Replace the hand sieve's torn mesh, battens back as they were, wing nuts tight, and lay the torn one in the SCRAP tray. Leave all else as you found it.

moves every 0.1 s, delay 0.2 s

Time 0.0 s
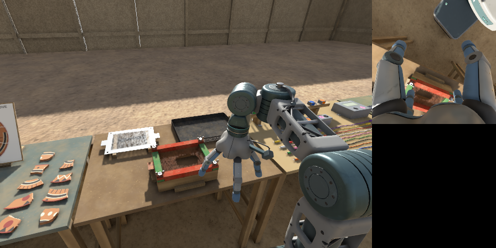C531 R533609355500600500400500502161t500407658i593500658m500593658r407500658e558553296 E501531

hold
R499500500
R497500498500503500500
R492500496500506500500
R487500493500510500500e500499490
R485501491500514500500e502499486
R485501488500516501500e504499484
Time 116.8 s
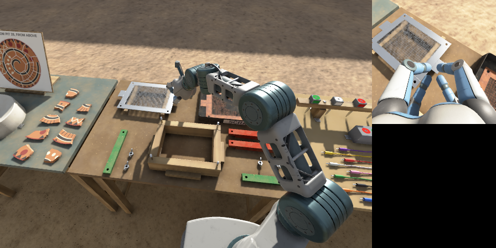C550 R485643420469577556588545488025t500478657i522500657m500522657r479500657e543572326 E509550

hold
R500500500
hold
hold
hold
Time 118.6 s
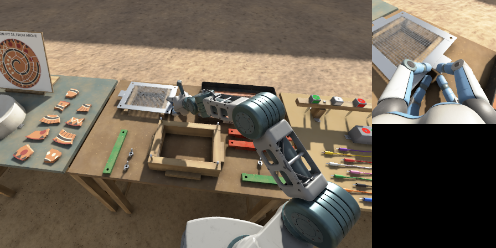C550 R484662421461562568583555496025t500478657i522500657m500522657r479500657e542582326 E509550

R503499515
R503499516
R503501514
R503501509
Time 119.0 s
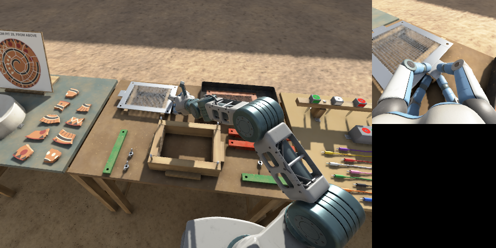C550 R485662426459554573581559501025t500478657i522500657m500522657r479500657e543586327 E509550

hold
hold
Rt500504500i495500500m500496500r505500500
hold
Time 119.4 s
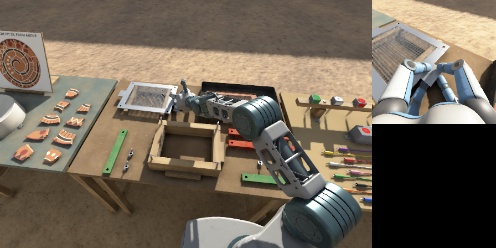C550 R486662430459554573581559501025t500478657i522500657m500522657r479500657e544587330 E509550

R500499500t500504500i495500500m500496500r505500500
Rt500505500i495500500m500496500r505500500
R500500500t500499500i499500500m500496500r500500499
Ri500500499m500496500r500500499
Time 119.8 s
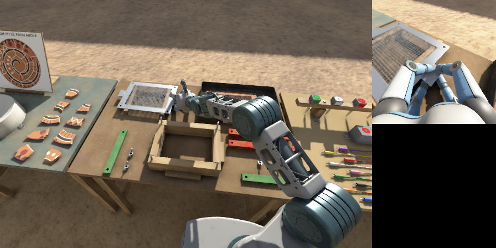C550 R486662430459554573581559501017t500482658i518500658m500518657r482500658e544587330 E509550

Rt500507497i489500495m500492496r511500495
Rt500518491i473500484m500476485r528500484
Rt500527483i460500471m500463471r540500471
Rt500528481i459500467m500460467r542500466
Ri461500469r541500467
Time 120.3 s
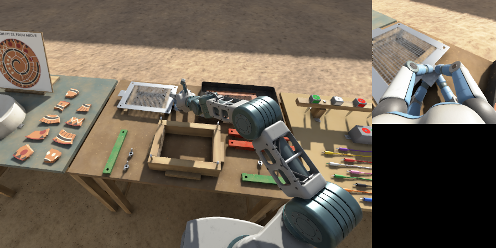C550 R486661430458553574580560502011t500485656i514500656m500515657r485500657e544587330 E509550

Rt500525484i463500471
Rr540500468
hold
hold
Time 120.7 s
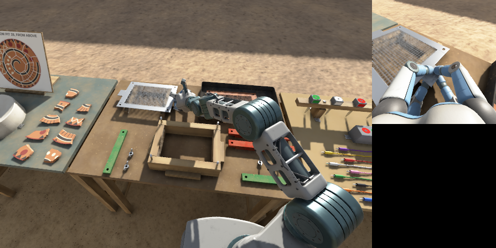C550 R486660430458551575579561503009t500486655i513500655m500515657r486500657e544588330 E509550

R501501499498500499500
R501497499501500501500
R501492499503500502500i464501472m500460466r540501467
R500487499504500503500t500523485i466501474r540501468
R499481500506500504500i467501474r539501468
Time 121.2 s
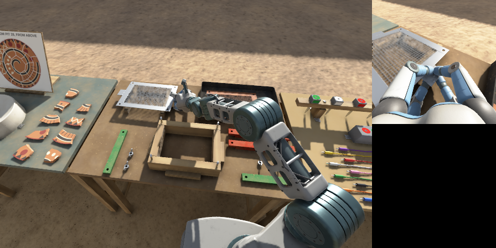C550 R486659430457548576578562505008t500488655i511500655m500515657r486500656e544588329 E509550

R499478500508500505500i467501474m499461467r538501468
R498475501510500507500i467501474m499463468r537501469
R497472501512501509500i467502474m499464469r537502469
R496468502513501510500t500520487i467502474m499465470r537502470
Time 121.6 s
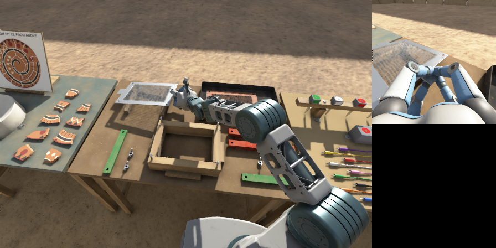C550 R485652430454536581574567512004t500489654i510500655m500512655r489500656e546587326 E509550

R496466502513500511500i467502474m499465471r537502470
R497464502513500511500t500520486i466502473m499466471r537502469
R496463501513500511500i466502472m499466472r537502469e500507495
R498464500512500511500i466502472m499466472r537502469
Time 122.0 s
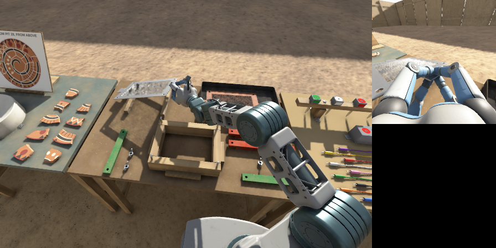C550 R484639431451515586565572524002t500489654i511500655m500510654r489500655e546587324 E509550

R504464500512500510500i466502472m499466472r537502469
R513465500511499509500i466502472m499466472r537502469
R523468500509499507500i466502472m499466472r537502469
R537480502506499505500i466502472m499466472r537502469
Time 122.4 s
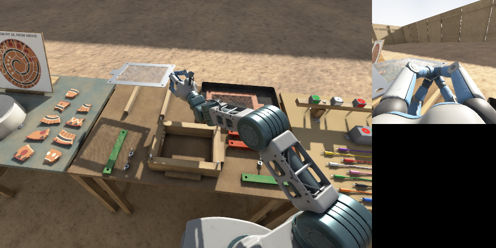C550 R484624431451494587555575537002t500489654i511500655m500510654r489500655e547589323 E509550

R545492504503499503500i466502472m499466472r537502469
R550499504502498502500i466502472m499466472r537502469
R550500504i466502472m499466472r537502469
R551500504501498502500i466502472m499466473r537502469
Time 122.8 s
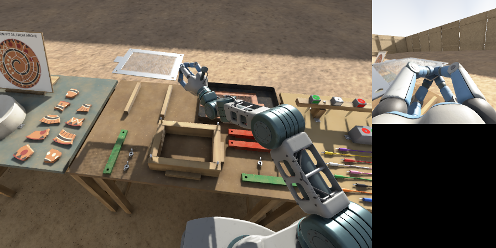C550 R497615432450483585550575544002t500489654i511500655m500510654r489500655e557587322 E509550

R550500504i466502472m499467473r537502469e536514499
R550500503501498502500i466502472m499467473r537502469e535518499
R550500503501498502500i466502472m499467473r537502469e534517500
R549500504501498502500i466502472m499467473r537502469e532516500
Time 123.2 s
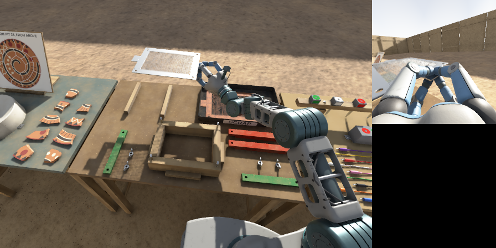C550 R518615434449482584549574546002t500489654i511500655m500510654r489500655e572590322 E509550

R548500503501498501500i465503472m499467473r537502468
R541500503i466503472m499467473r537502468
R531498502501498502500i465503472m499467473r537502468
R516500501i465503472m499467473r537503468
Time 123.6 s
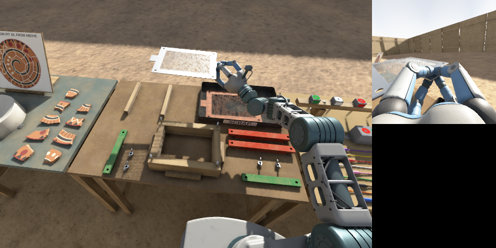C550 R539615435447481583548574547002t500489654i511500655m500510654r489500655e585596322 E509550

R506500500i465503472m499467473r537503468
R501499500500500502500i465503472m499467473r537503468
R500499500500500503500i465503472m499467473r537503468
Ri465503471m499467473r537503468
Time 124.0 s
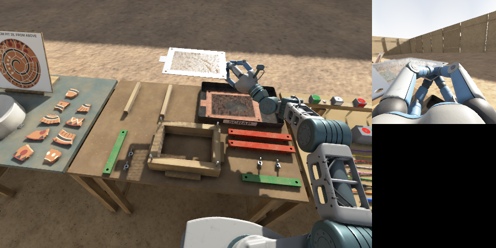C550 R547615436445481581546574549002t500489654i511500655m500510654r489500655e591599323 E509550

Ri465503471m499467473r537503468
Ri465503471m499467473r537503468
Ri465503471m499467473r537503468
Ri465503471m499467473r538503468
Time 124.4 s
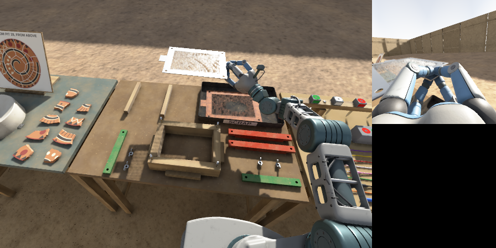C550 R548615436446480581546575549002t500489654i511500655m500510654r489500655e591599323 E509550

Ri465503471m499467473r538503468 B494500500
Ri465503471m499467473r538503467 B483500500
Ri465503471m499467473r538503467 B471500500
Ri465503471m499467473r538503467 B460500500
Ri465503471m499467473r538503467 B451500500
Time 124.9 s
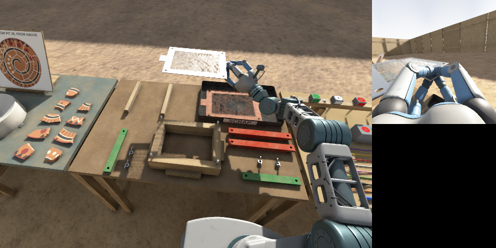C550 R547615436446480582546575549002t500489654i511500655m500510654r489500655e590599321 E509550

Ri465503471m499467473r538503467 B444500500
Ri465503471m499467473r538503467 B439500500
Ri465503471m499467473r538503467 B437500500
Ri465503471m499467473r538503467 B436500499
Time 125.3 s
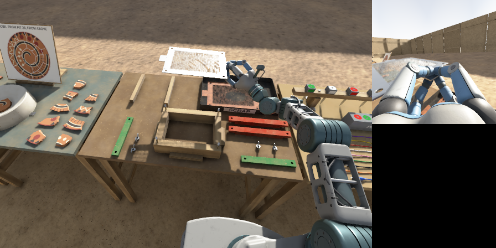C550 R548615436446480581546575549002t500489654i511500655m500510654r489500655e590599319 E509550

R500499500t500520486i465503471m499467473r538503467 B438500499
Ri465503471m499467473r538503467 B443500500
Ri465503471m499467474r538503467 B450500500
Ri465503471m499467474r538503467 B458500500
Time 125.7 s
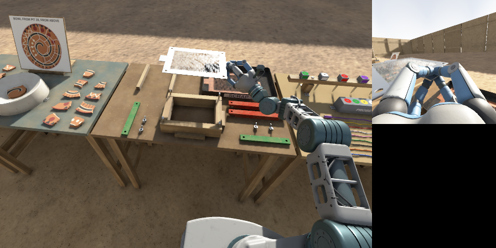C550 R548615436446480582546574549002t500489654i511500655m500510654r489500655e591599323 E509550

Ri465503471m499467474r538503467 B468500500
Ri465503471m499467474r538503467 B479500500
Ri465503471m499467474r538503467 B491500500
Ri465504471m499467474r538503467
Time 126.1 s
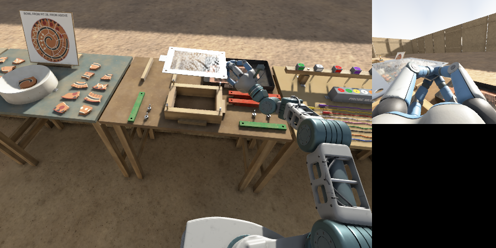C550 R548614436446480581546574549002t500489654i511500655m500510654r489500655e591599322 E509550

Ri465504471m499467474r538503467
Ri465504471m499467474r538503467
Ri465504471m499467474r538503467
Rt500520487i465504471m499467474r538503467
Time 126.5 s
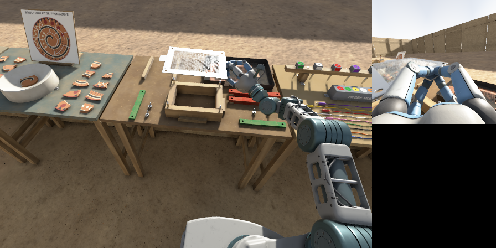C550 R548615436446480582546575549002t500489654i511500655m500510654r489500655e591599323 E509550

Ri465504471m499467474r538503467
Ri465504471m499467474r538503467
Ri465504470m499467474r538504466
Ri465504470m499467474r538504466
Ri465504470m499467474r538504466
R500505495500500501500i465504470m499467474r538504466
R500517487500501498500i465504470m499467474r538504466
R500528479499502496500i465504471m499467475r538504467
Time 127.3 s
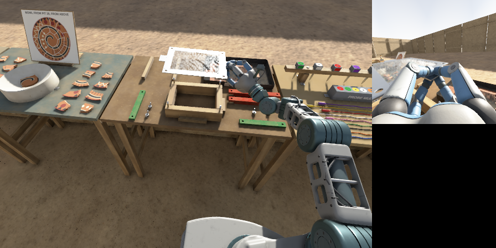C550 R548615435446480582546574549002t500489654i511500655m500510654r489500655e591599322 E509550

R500534474499502495500i465504471m499467475r538504467
R499533476499501495500i465504470m498467474r538504466
R499529482499500497500i465504470m498467474r538504466
R499522489500500499500i465504470m498467474r538504466
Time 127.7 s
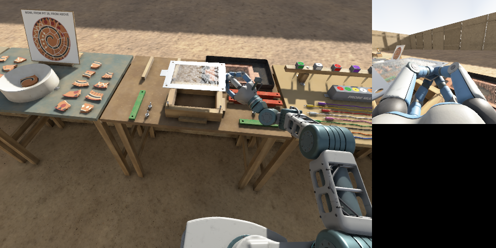C550 R548627427447486583553571546002t500489654i511500655m500510654r489500655e591600318 E509550

R500516495i465504470m498467474r538504466e501513497
R500511498i465504470m498467474r538504466
R500505499i465504470m498467474r538504466
R501502500i465504470m498467474r538504466
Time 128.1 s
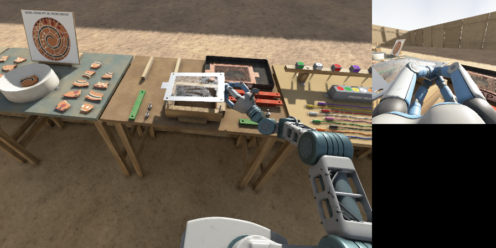C550 R547636423446488583555569546002t500489654i511500655m500510654r489500655e592604316 E509550

Ri465504470m498467474r539504466
R500500500500500501500i465504470m498467474r538504466
Ri465504470m498467474r539504466
R500499499t499519487i465504470m498467474r539504466
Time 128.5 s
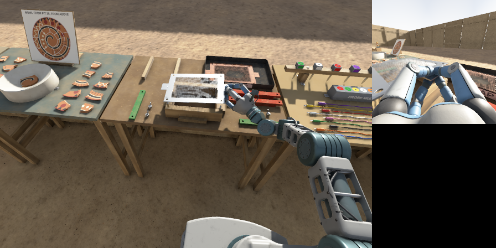C550 R548638422446488583555569546002t500489654i511500655m500510654r489500655e592606316 E509550

Ri465504470m498467474r539504466
Ri465504470m498467474r539504466
Ri465504470m498467475r539504466
Ri465504470m498467474r539504465
Ri465504470m498467474r539504465
Ri465504470m498467474r539504465
R500498500i465504470m498467474r539504465
Ri465505470m498467474r539504465
Ri465505470m498467474r539504465
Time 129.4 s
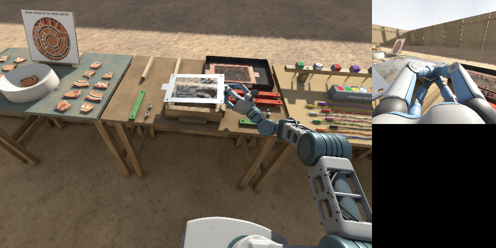C550 R548637422446488583556569546002t500489654i511500655m500510654r489500655e592605316 E509550

Ri465505470m498467474r539504465
Ri465505470m498467474r539504465
Ri465505470m498468475r539504466
R501502500i465505470m498468475r539504466
R501505501i464505470m498467475r539504465
R501506501i465505470m498467475r539504465
R500506500i464505470m498467475r539504465
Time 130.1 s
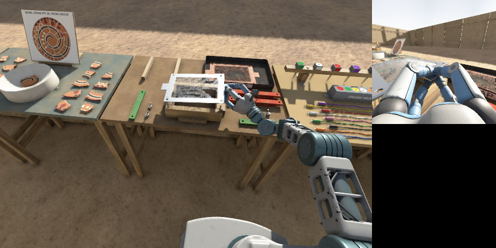C550 R548638422446488583556569546002t500489654i511500655m500510654r489500655e592606316 E509550

R500505500i464505469m498467474r539504465
R500505500i464505469m498467474r539504465
R500506500i464505470m498467475r539504465
R500506499i464505470m498468475r539505465
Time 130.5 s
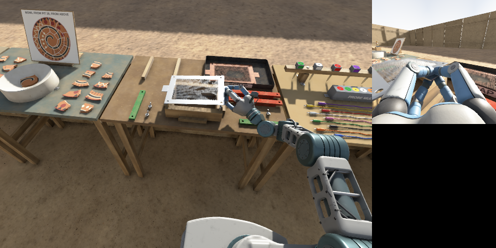C550 R548640423446488583556569546002t500489654i511500655m500510654r489500655e592608317 E509550

R500505500i464505470m498467475r539505465
R500505500i464505470m498467475r539505465
R500506500i464505470m498467475r539505465
R500506499i464505470m498468475r539505465
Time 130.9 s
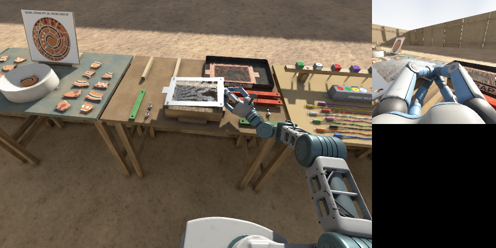C550 R548643423446488583556569546002t500489654i511500655m500510654r489500655e592610317 E509550

R499505499i464505470m498468475r539505465
R499504500t499519488i464505470m498468475r539505465
R500503500i464505470m498467475r539505465
Ri464505470m498467475r539505465
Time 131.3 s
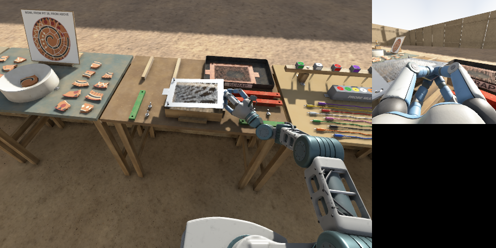C550 R548646423446488583556569546002t500489654i511500655m500510654r489500655e592612318 E509550

Ri464505470m498467475r539505465
Ri464505470m498467475r539505465
Rt499517489i466505472m498474482r537505467
R500501500497500500500t499512493i472506479m498481488r532506475
R500504500494500498500t499508495i477506484m498486492r527506480
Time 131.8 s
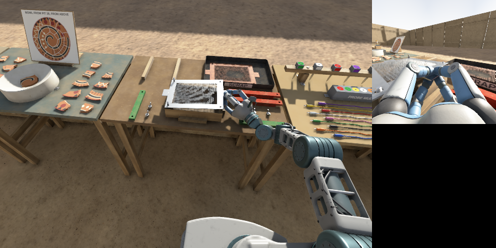C550 R548647423446488583556569546002t500489654i511500655m500510654r489500655e593613318 E509550

R500506499492500497500t499506497i480507487m498490495r524506483
R499507499490500496500t499505498i483507489m498491496r521505486
R499507500488500494500t499504498i485507490m498492496r519505488e495476494
R499506500488500494500t499504498i486506491m498493496r518505489
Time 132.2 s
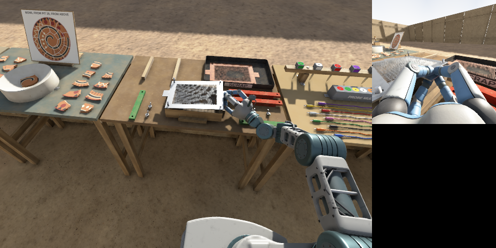C550 R548649423446498584559571540004t500489655i511500655m500511655r489500655e592606318 E509550

R500505499489500495500t499503498i487506492m498493496r517504489
R500505500490500495500i488506493m498493496r516504490
R500504500492500496500i488506494m498492496r516504491
R500501500494500496500t499502499i491503495m499494497r513503493
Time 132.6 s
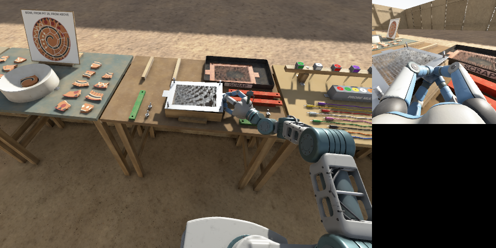C550 R548652423447514583564571530005t500489655i511500655m500512655r488500655e591600316 E509550

R500501500t500501500i497502498m500498499r505501497
Rt500499500i501500500m500501500r499500500
Rt500499500i501500500m500501500
Rt500499500i501500500
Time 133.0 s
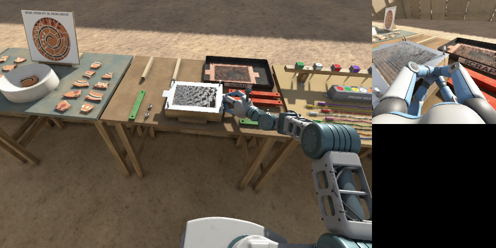C550 R548653423448524582568569524006t500488655i512500655m500513656r488500656e590595316 E509550

Rr500500499
hold
R499499499t500496500i504500500m500503499r496500499
R505496490t500490501i510500501m500509500r490500500
R512493480t500487502i512500502m500511501r488500501
R517490473498499499500t500492502i509500502r489500502
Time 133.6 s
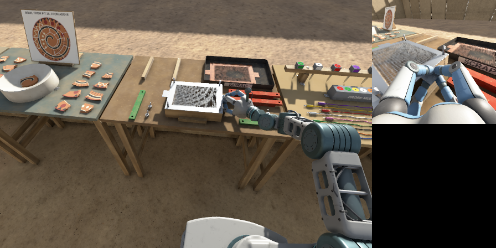C550 R548654422448524582568569523010t500486655i514500655m500515656r486500655e590595316 E509550

R516489471496497497500t500493501i508500501m500508501r489500501
R514483465489493492500t500486501i515500501m500516501r484500501
R513476457482488486500i514500500m500514500r488500500
R514472450478485482500t500490500m500510500r493500500e503452465
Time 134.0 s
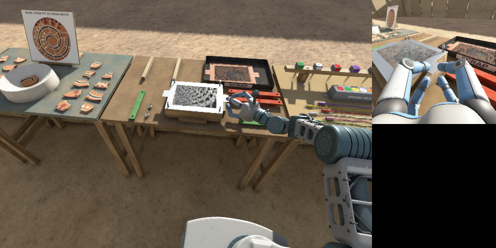C550 R554649410446529579570568522035t500473657i527500657m500527657r470500657e594584305 E509550

R515473448477484479500
R517477446478484479500
R517482445480483479500
R518487444483483479500e496481480
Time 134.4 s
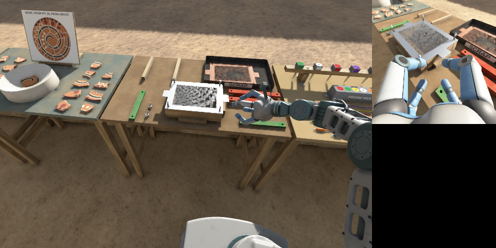C550 R559640392444560558580556520059t500461657i539500657m500539657r461500657e595570294 E509550

R518490443485483480500
R518493442487483480500
R518496443488483480500
R518498443490484480500
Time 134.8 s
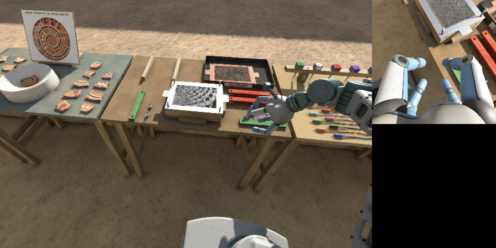C550 R567635368456585529589536528060t500460657i539500657m500539657r461500657e593560284 E509550

R518498442491484481500
R517499443493484481500e479490460
R516500447494485482500
R513501455495488485500
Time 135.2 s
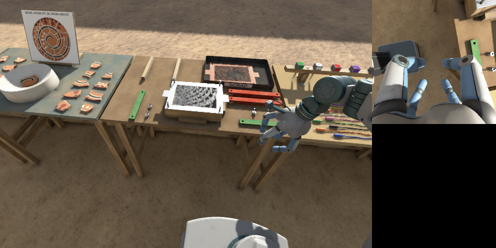C550 R575634343477597509587516546060t500460657i539500657m500539657r461500657e587553269 E509550

R511501466497490489500
R507501481498494493500
R503500492
hold
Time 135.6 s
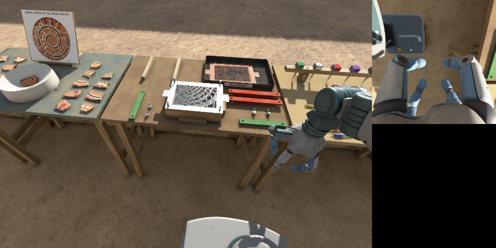C550 R582634324497600501579502561060t500460657i539500657m500539657r461500657e580549254 E509550

hold
hold
B505500500
B516500500
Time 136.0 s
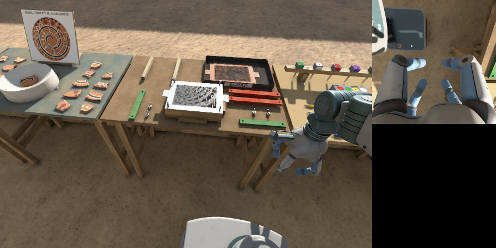C550 R582634322500600500578500562060t500460657i539500657m500539657r461500657e579548253 E509550

B528500500
B538500500
B547500499
B555500499
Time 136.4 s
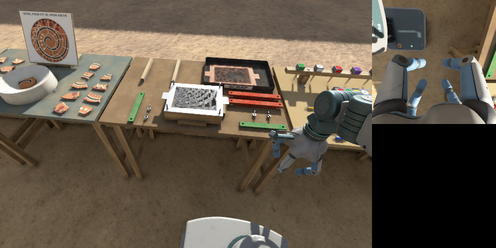C550 R582634322500600500578500562060t500460657i539500657m500539657r461500657e579548253 E509550

B560500499
B563500499
B564500499
B562500499
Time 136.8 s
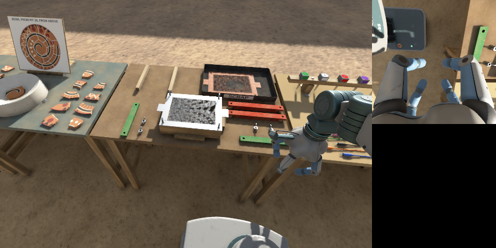C550 R582634322500600500578500562060t500460657i539500657m500539657r461500657e579548253 E509550

B558500499
B552500500
B544500500
B534500500
